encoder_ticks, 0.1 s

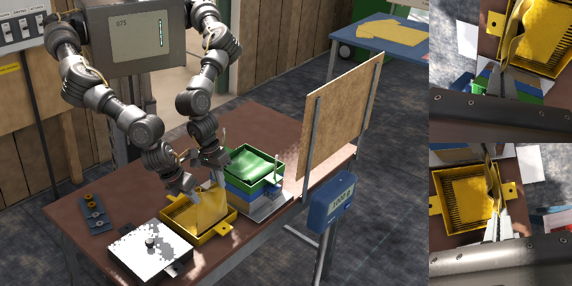R joints 87 6 -116 50 -40 29 35, 679 -33 154, 6 49 -87, 91 33 24, 3. L joints 94 -10 -127 56 -67 9 89, 642 71 154, 19 20 -96, -91 -32 -25, 3. Torso joints 831. Base. Camera 1640 -444 1049, -75 37 -55, 44 90 1
3037,2118,727,2620,1595,2382,2444,3,3113,1939,606,2681,1285,2145,3059,3,831,0,0,2048

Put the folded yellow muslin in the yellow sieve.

3023,2106,719,2590,1609,2386,2434,0,3096,1925,588,2644,1292,2150,3050,5,827,0,0,2048
